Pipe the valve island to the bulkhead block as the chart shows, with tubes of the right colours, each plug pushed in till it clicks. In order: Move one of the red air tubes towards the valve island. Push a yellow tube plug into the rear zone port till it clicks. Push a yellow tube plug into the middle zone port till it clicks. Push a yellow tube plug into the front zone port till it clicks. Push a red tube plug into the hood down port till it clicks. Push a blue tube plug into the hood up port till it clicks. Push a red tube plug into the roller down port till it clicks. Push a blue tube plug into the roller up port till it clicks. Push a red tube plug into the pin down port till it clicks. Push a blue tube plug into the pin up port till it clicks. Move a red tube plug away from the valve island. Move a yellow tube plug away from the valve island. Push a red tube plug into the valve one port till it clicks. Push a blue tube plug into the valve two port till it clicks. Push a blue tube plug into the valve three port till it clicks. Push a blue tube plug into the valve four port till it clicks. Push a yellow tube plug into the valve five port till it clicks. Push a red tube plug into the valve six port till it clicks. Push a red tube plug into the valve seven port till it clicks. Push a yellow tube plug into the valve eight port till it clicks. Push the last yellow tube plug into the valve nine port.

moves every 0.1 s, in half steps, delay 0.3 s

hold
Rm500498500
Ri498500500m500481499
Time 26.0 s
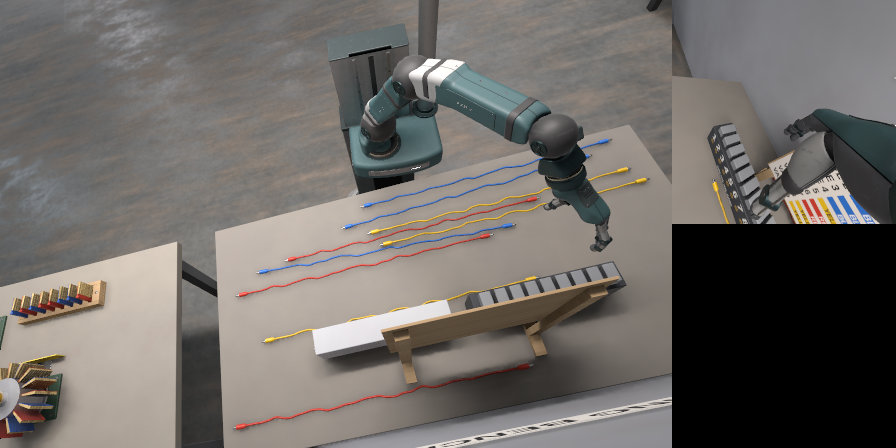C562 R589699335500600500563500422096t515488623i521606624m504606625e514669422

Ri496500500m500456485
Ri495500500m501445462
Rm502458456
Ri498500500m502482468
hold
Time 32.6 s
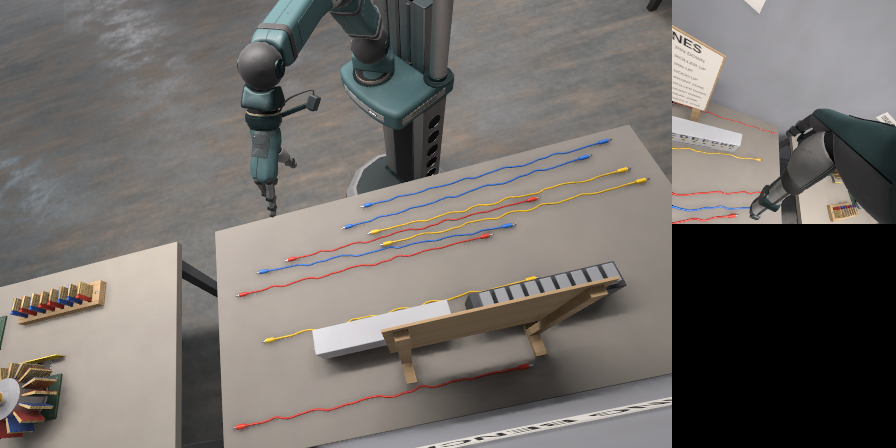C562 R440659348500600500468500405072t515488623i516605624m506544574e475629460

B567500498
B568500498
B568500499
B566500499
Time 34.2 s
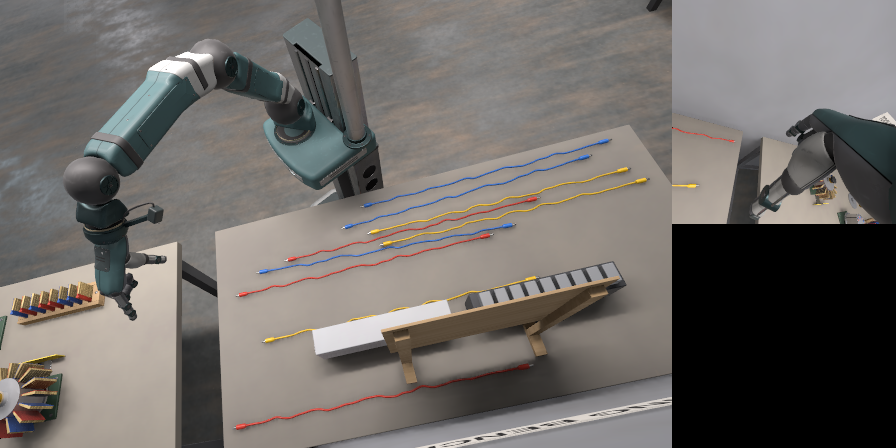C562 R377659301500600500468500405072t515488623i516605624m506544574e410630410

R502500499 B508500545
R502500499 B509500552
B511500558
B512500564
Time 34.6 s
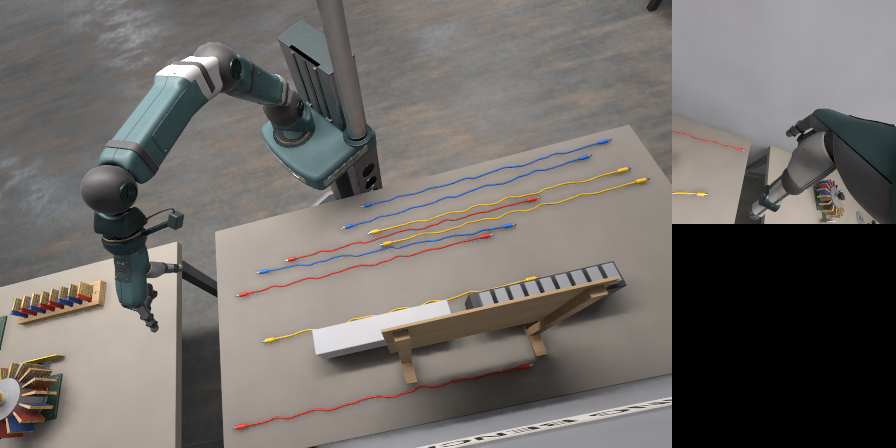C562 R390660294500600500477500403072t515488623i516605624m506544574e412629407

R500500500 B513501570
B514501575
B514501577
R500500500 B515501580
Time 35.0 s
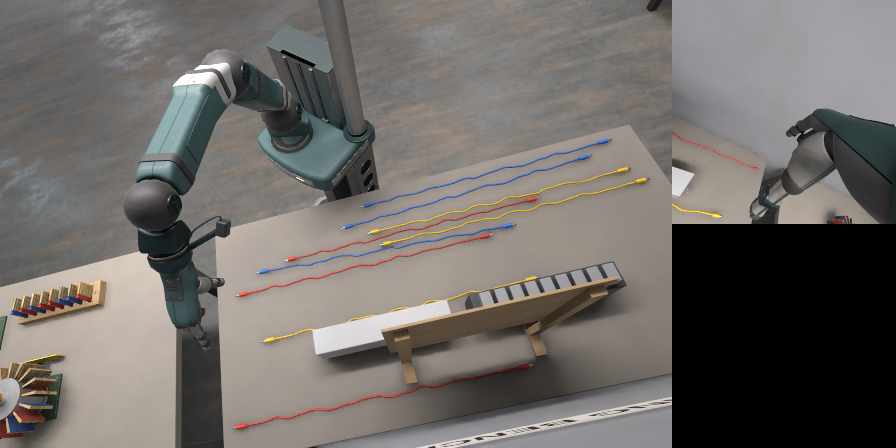C562 R417660285500600500495500400072t515488623i516605624m506544574e418630401

B515501582
B515501583
B515501582
B515501581
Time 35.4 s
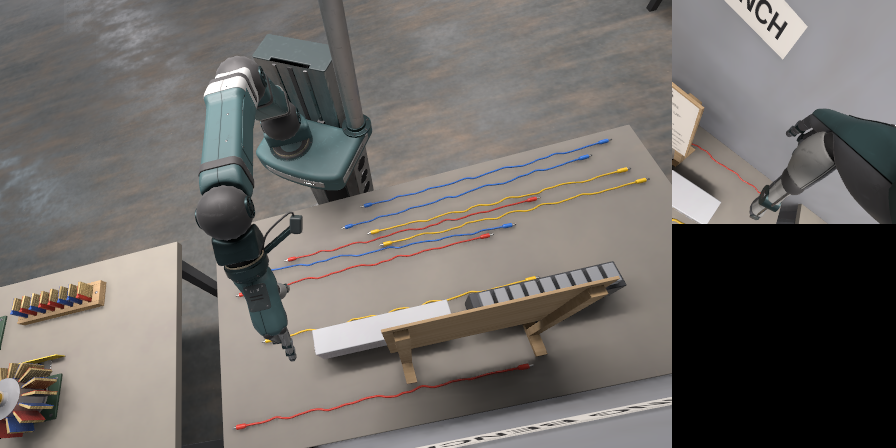C562 R454660282500600500519500402072t515488623i516605624m506544574e427630394

B515501580
B514501576
B513501571
B512501566
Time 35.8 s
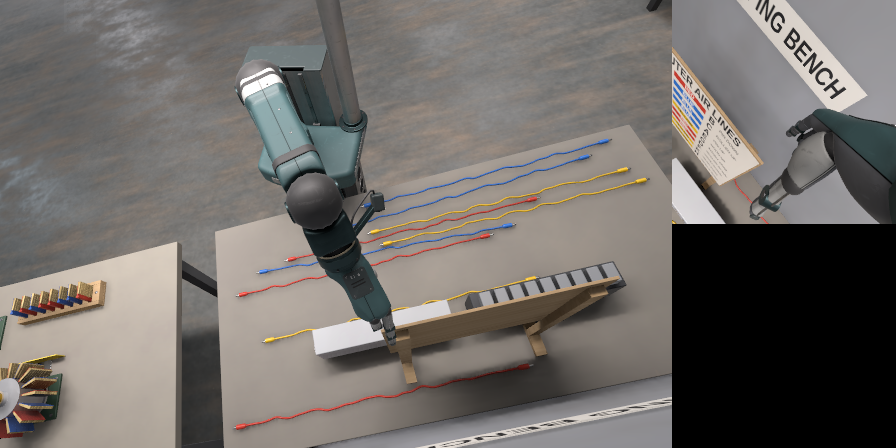C562 R491660287500600500542500409072t515488623i516605624m506544574e438630390

B512501561
B510501554
R499500498 B509501547
B507500539
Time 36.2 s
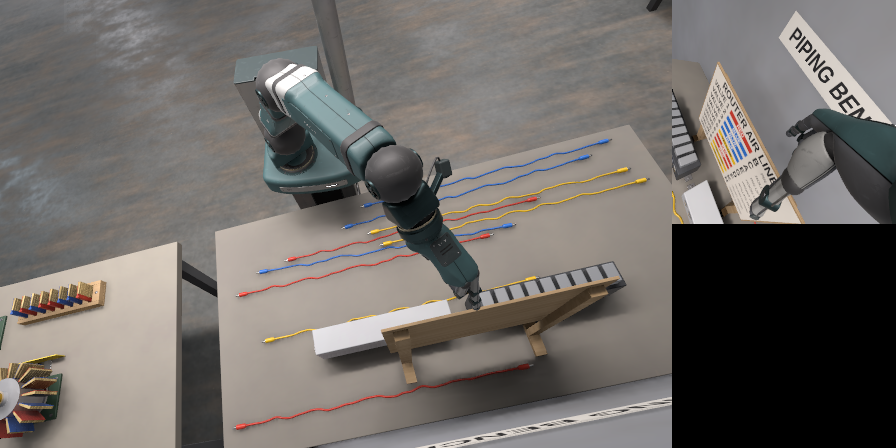C562 R522660299500600500560500420072t515488623i516605624m506544574e449630388

B506500530
B504500522
R498500501 B502500513
R497498499
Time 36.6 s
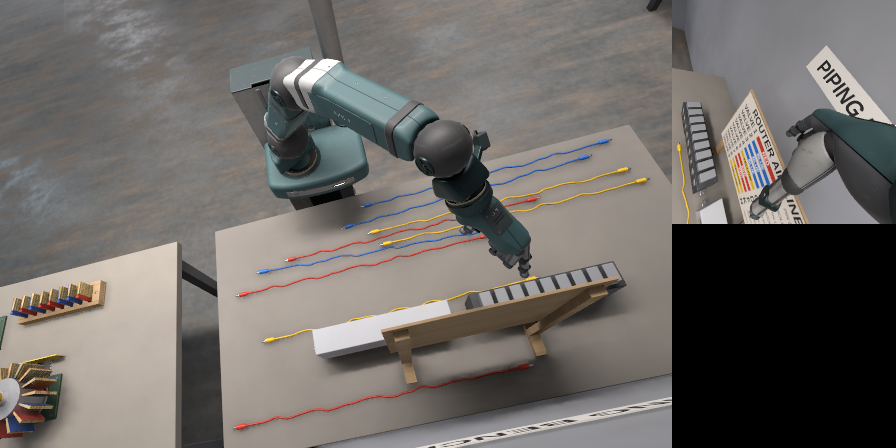C562 R539660309500600500570500429072t515488623i516605624m506544574e456630388

R497498499
hold
hold
hold
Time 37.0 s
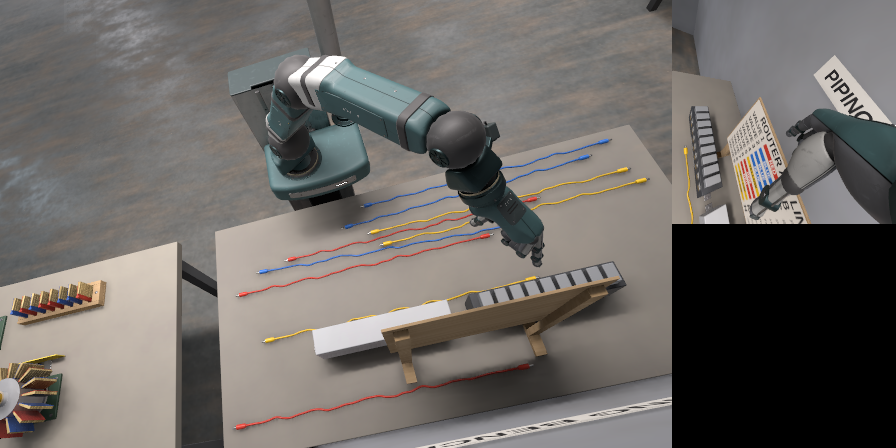C562 R543659312500600500572500431072t515488623i516605624m506544574e458630388

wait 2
R487500498t500508501i499493501
R472502495498502501500t500512501i499489501
R451502490498504501500t500513501i500487501
R433502486498508501500t500511497i500487493
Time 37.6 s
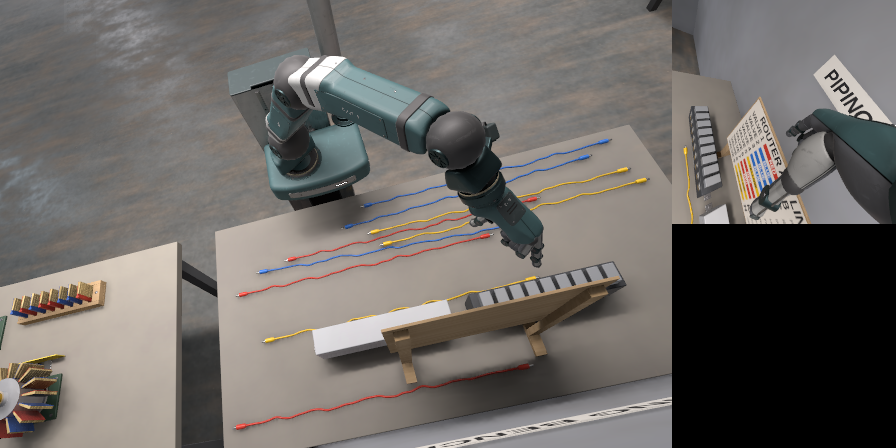C562 R543660312500600500572500431072t515488623i516605624m506544574e458630388

R415504483496510502500t500511491i500487487
R400506480496510502500t501513483i501488483
R393508479496512505500i501490489
R392510477496512505500t500511490i501490495
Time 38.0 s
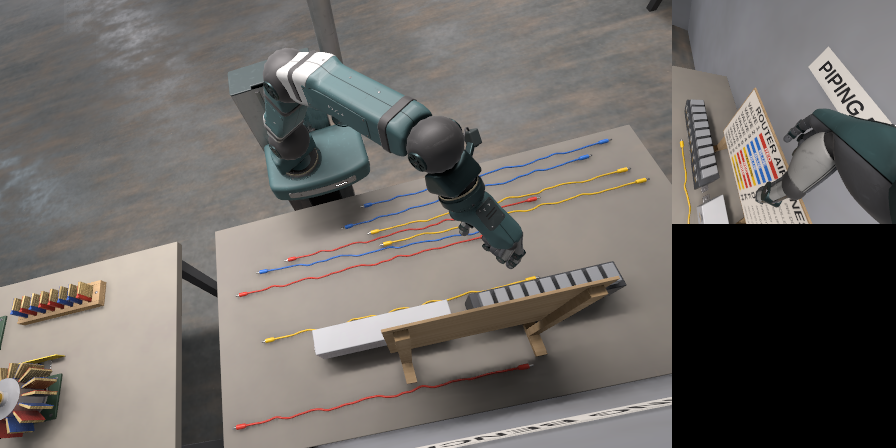C562 R534660310499600499570500429049t515502624i515589624m506544574e452626392

R393510476496514505500t500511496i501490499
R393512474497514504500t501510499i502488500
R392514473498514505500t501509500i501495500
R392514473498516505500t501506500i501495500
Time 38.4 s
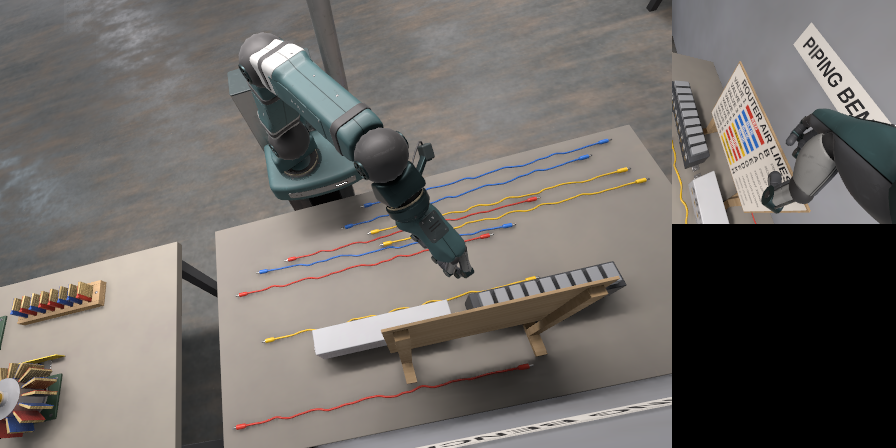C562 R512662306497600496564498423028t516516608i516574608m506544574e441622399

R392516473496516505500t500505500i500497500
R392518473496516505500t500499500i500497499
R392520473497516506500t500503497i501491496m500500498
R393522472498516505500t500502500i500499500m500500501
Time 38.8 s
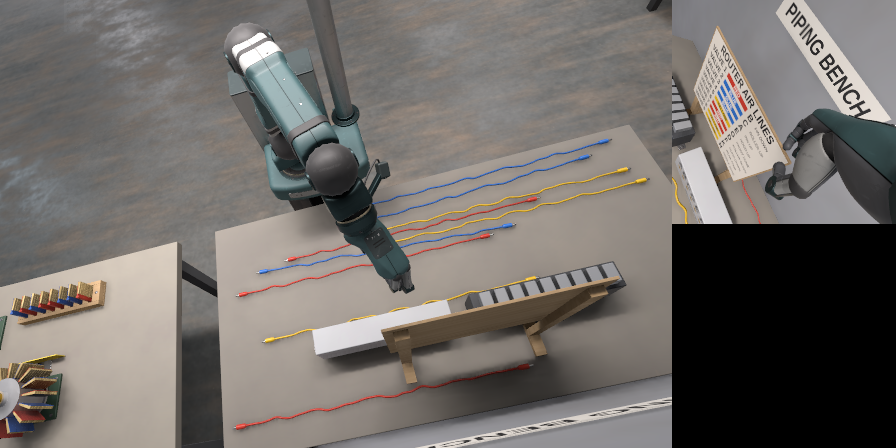C562 R490665301494600494555499416011t517528607i518565608m506544574e434620405

R393524472498518505500t500503499i500497499m501500500
R392526473497518506500t501508497i501494497m500500498
R392530470497516506500t500500501i499502501m500500501
R394532469498516505500t500499501i499504502m500500501
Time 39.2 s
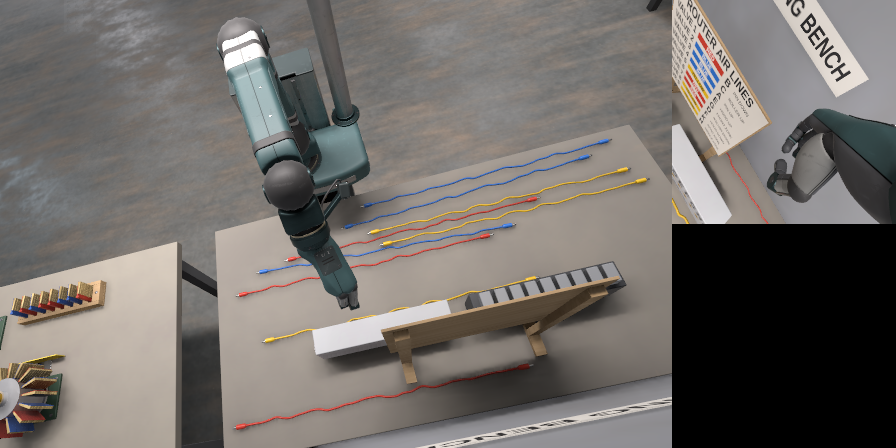C562 R469669296490599493544498410005t517531605i519558606m506543573e431620408

R394534469498516505500m500500502
R397536470498516505500
R397542470498514505500
R400544468498514505500
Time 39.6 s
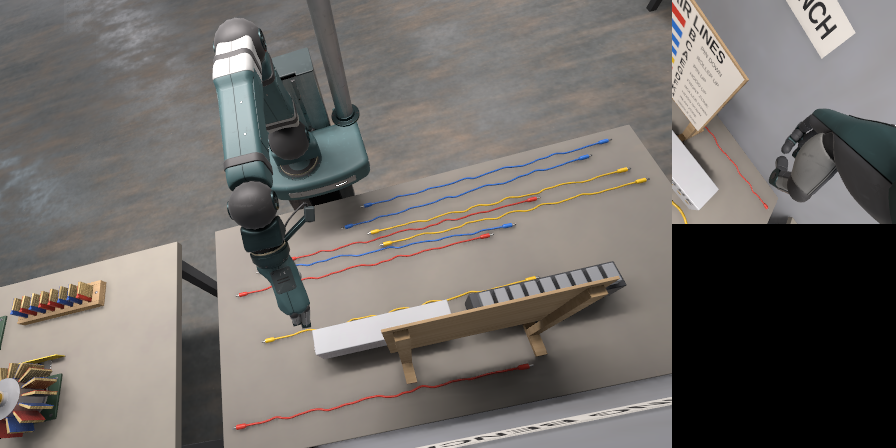C562 R447676290486599493533498406003t517534606i518559607m506543574e429620407

R402548467498514505500
R404552466498512505500
R408558466498510505500
R413562466498510505500
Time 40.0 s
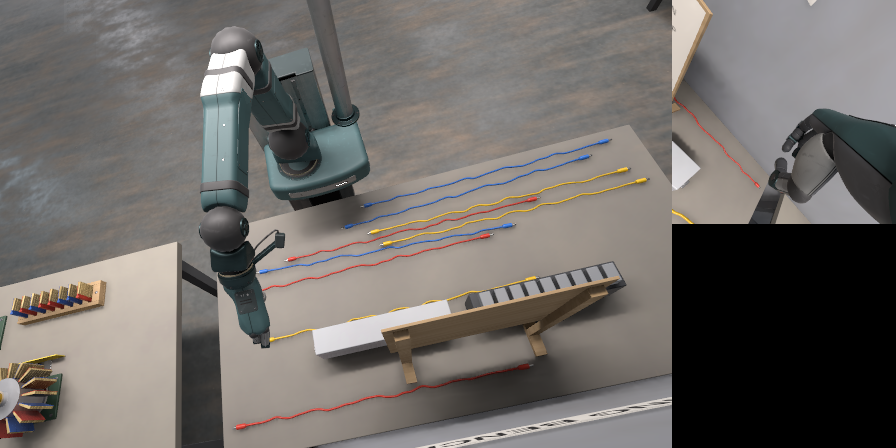C562 R427684284482598494522498403005t517533606i518561608m506543574e428620402

R416564466498508505500
R417568466498508505500
R421570464498508505500
R423572464498506505500
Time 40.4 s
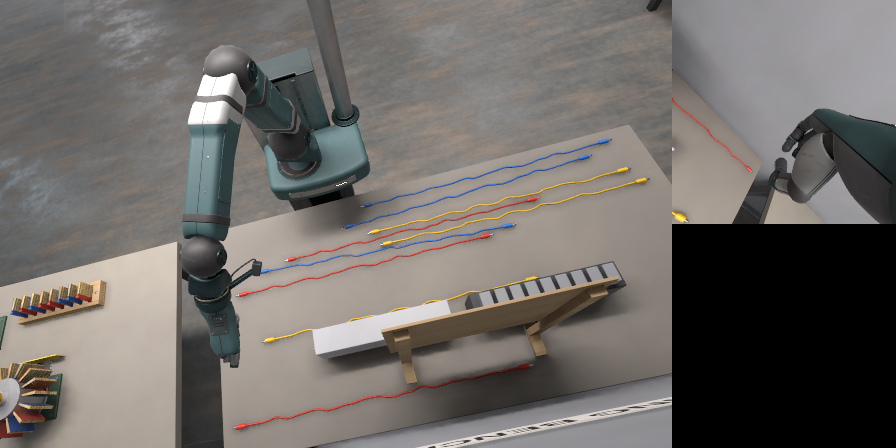C562 R408696277478597495514498401005t517533606i518561608m506543574e424623392

R425574463499504507500
R428576464498504505500
R432580464498504505500
R438584466500502504500
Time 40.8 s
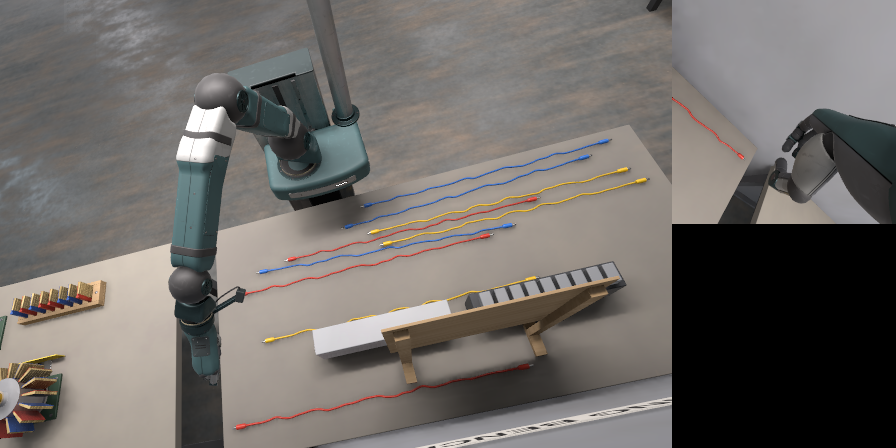C562 R391711270474597496508499400005t517533606i518561608m506543574e419628380

R447588465500500504500
R455592463498500505500
R470598466498496505500
R486602467499494507500
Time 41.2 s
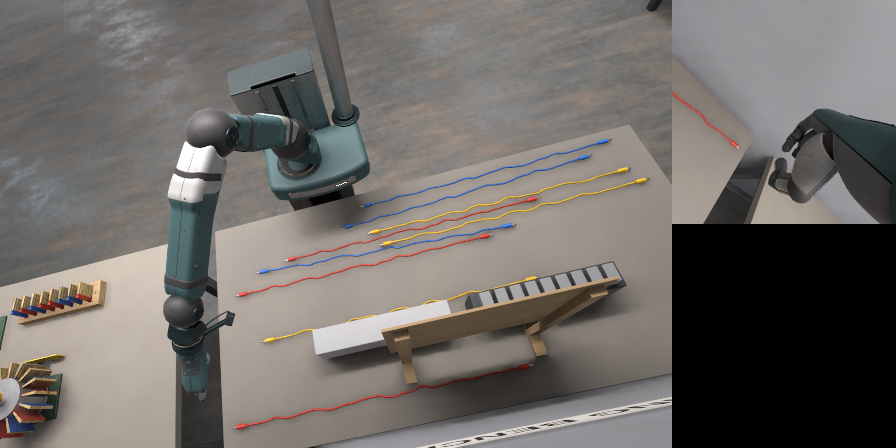C562 R377727263470596498505499400005t517533606i518561608m506543574e412637367

R500602463498492505500
R511600458500492504500
R518596449499492503500
R519590439499492503500
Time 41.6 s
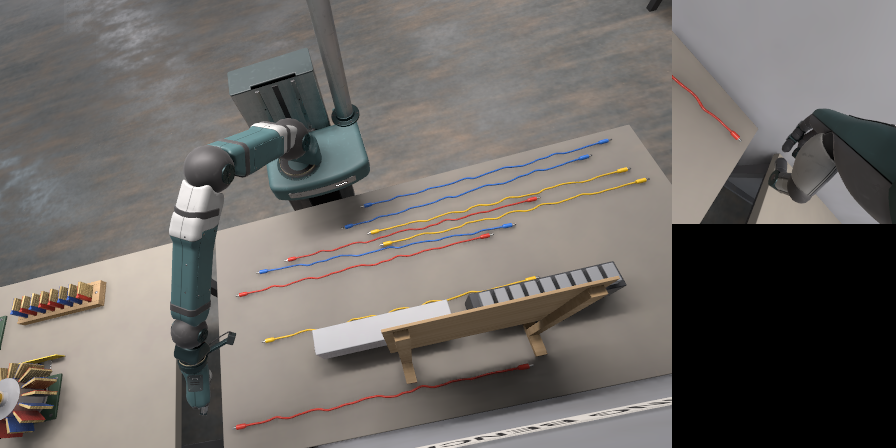C562 R370748255467594497507500400005t517533606i518561608m506543574e406649355

R520584432499492503500
R519580430499492503500
R517564436498494501500
R517548447498496501500
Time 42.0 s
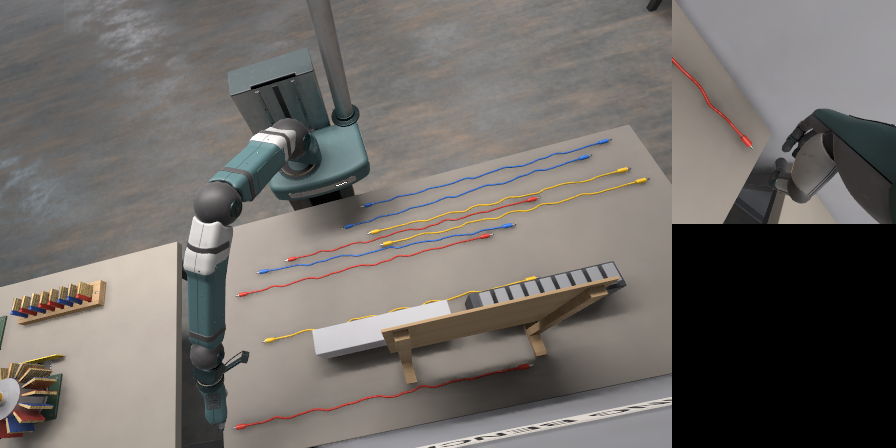C562 R372768245465594496513501401005t517533606i518561608m506543574e405666344

R511526471
R508510489
hold
R504498498498500501500
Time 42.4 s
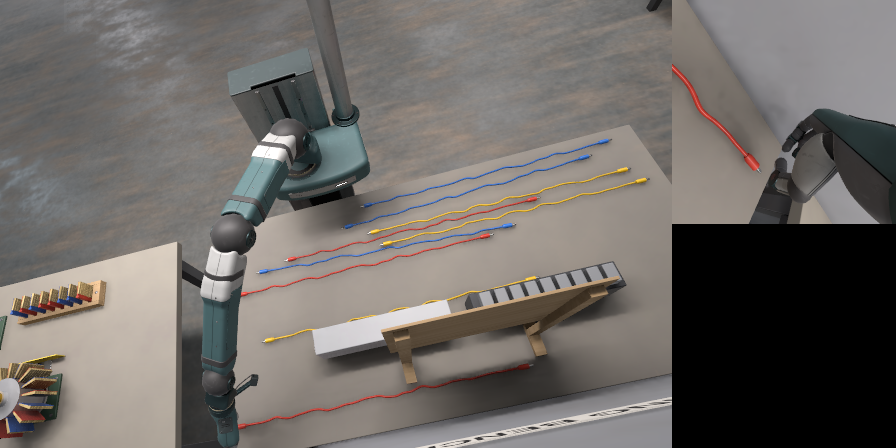C562 R375781232465593495517501402005t517533606i518561608m506543574e405687336

hold
R502502499
R502508492
R503512485500498500500
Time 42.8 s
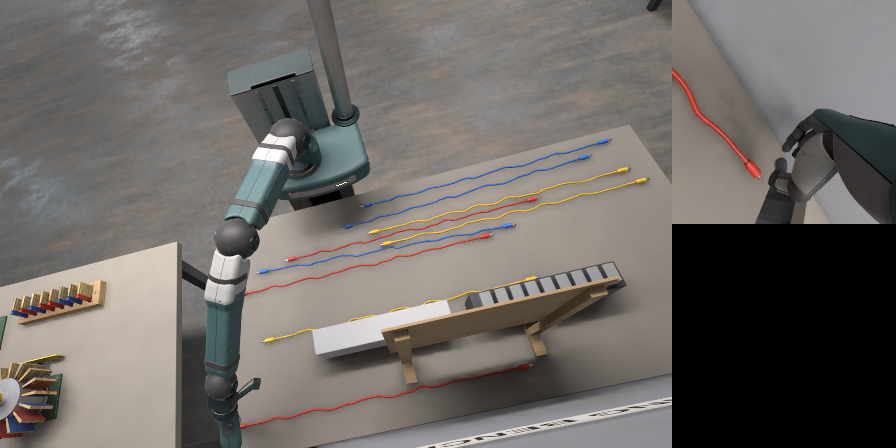C562 R375783231464593494518500402005t517533606i518561608m506543574e406689336

R502510487
hold
hold
hold
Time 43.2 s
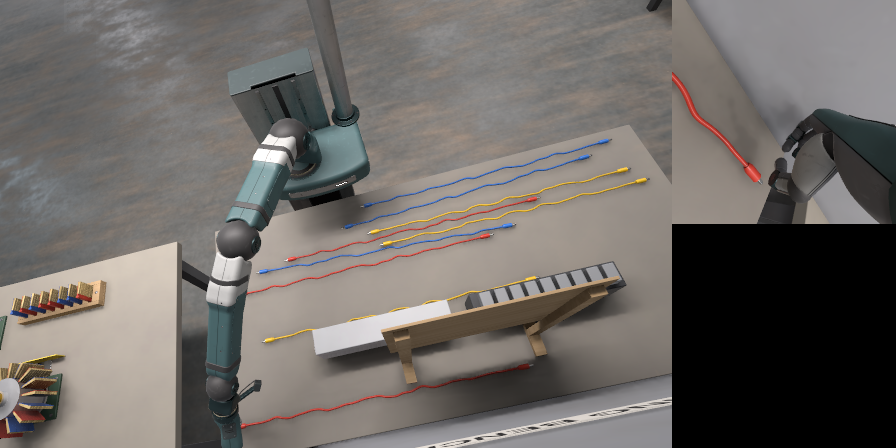C562 R376784229464593493518500402005t517533606i518561608m506543574e406692335

R501512506
R501524515
R501536522500502500500
R502544524
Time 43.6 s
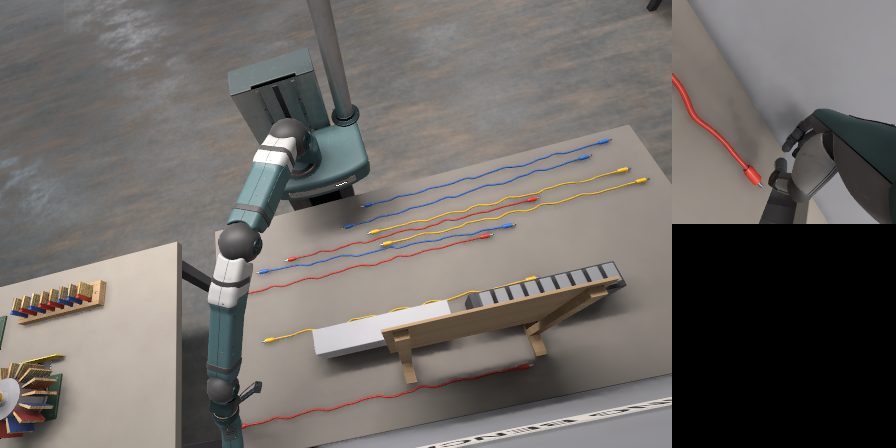C562 R376785228464593493519500402005t517533606i518561608m506543574e406693335

R502544517
R502538508
R500536504
R499540503t502497504
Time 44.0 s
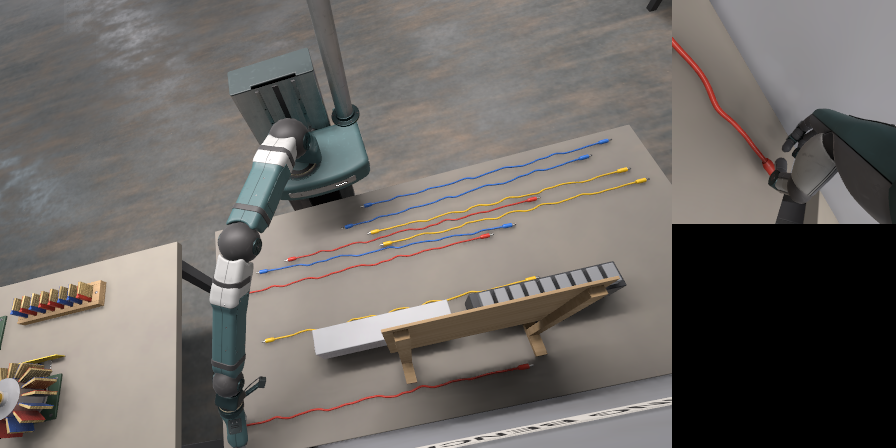C562 R376792232465593494518500402005t517533606i518561608m506543574e406694335

R501540502t503495507
R501542502t504493509
R499534503502500499500t502496504
R497536504t501502503i500498503
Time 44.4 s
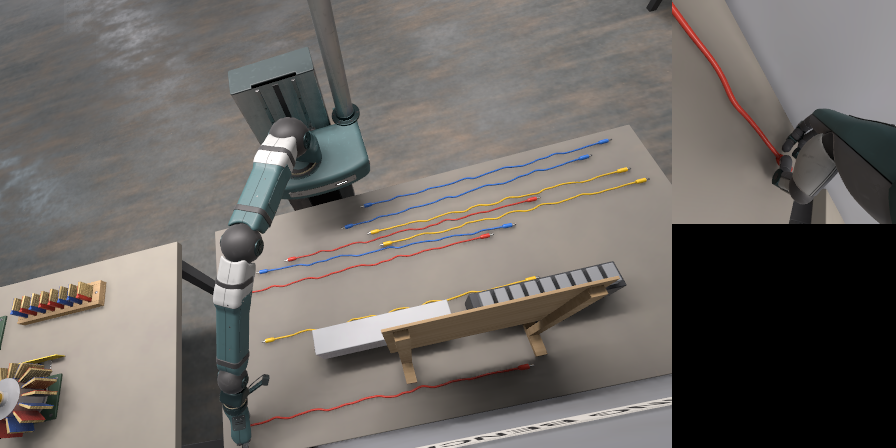C562 R376795233464593492518499402001t515537600i518561608m506543574e406696335

R497538504t501503502
R497538504504500500500
Rt501503501i500498502
R498538508t502499501i500502502
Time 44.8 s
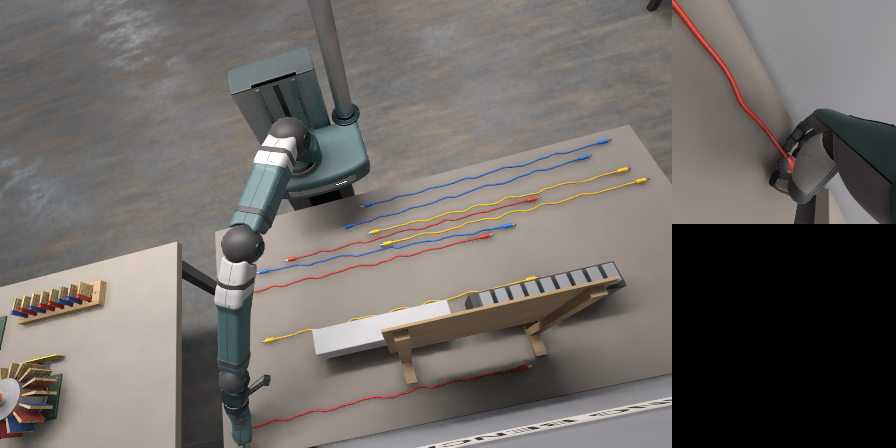C562 R377797233465593492517498402003t517533605i519559605m506543574e406698335

Rt502502500i500499501m500500498
Rt502506498i500496499m500500497
Ri501495499m500500497
Rm500500497
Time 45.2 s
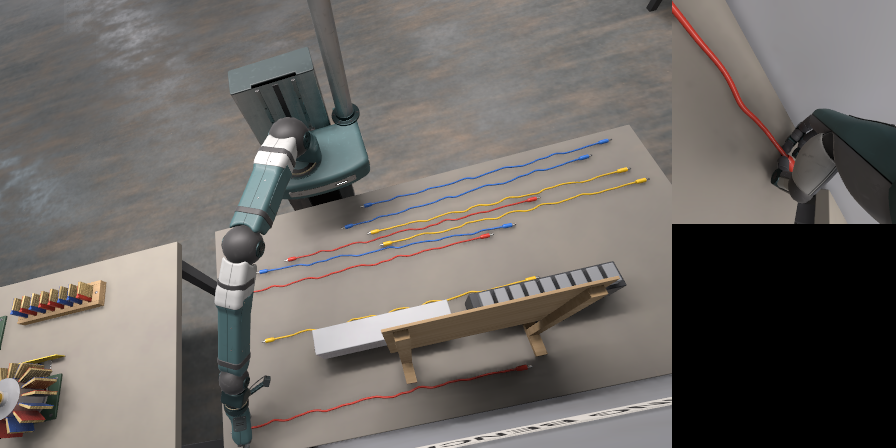C562 R377797232465593492517498401000t516536605i519557605m506543574e406698335

Ri500496501m500500497
Rm500500497
hold
Rt502504499m500500497
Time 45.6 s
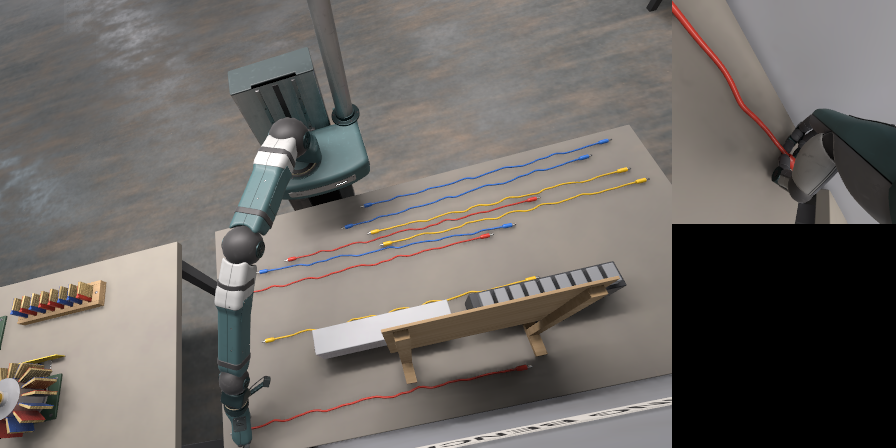C562 R377797232465593492517498401000t517538603i519556603m507544571e406699335

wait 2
R499534510m500500497
R499528510
R500520512
R498506513t502504499i501495500m500501498
R497488511504498503500
